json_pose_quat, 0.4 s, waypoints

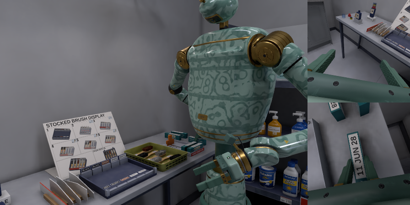R -215 -458 851, 10 -47 -87, -98 -20 0, 26. L 368 238 1004, 76 -50 -41, -58 -81 -8, 110. Base. Camera 817 759 1338, -49 -86 -14, -87 50 -3
{"right": {"position": [-0.215, -0.458, 0.851], "rotation": [0.157, 0.751, -0.611, 0.196], "gripper": 0.026}, "left": {"position": [0.368, 0.238, 1.004], "rotation": [0.135, 0.792, -0.274, 0.528], "gripper": 0.110}, "base": [0.000, 0.000, 0.000]}

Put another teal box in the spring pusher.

{"right": {"position": [-0.215, -0.458, 0.868], "rotation": [0.159, 0.747, -0.615, 0.194], "gripper": 0.000}}
